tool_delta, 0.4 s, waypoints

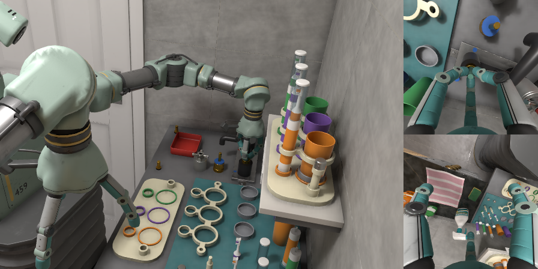R -159 444 434, 0 100 0, 37 0 93, 142, tips 0 -82 147, 71 41 147, -71 41 147. L 202 750 1082, 0 100 0, -64 0 77, 9, tips 0 12 147, 10 -6 148, -11 -6 148. Base. Camera 841, 3 53 85, 100 -7 0

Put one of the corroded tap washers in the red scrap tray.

R500500500500500500500 L500500484500500500491t500491495i488506492m512507492 B501499500
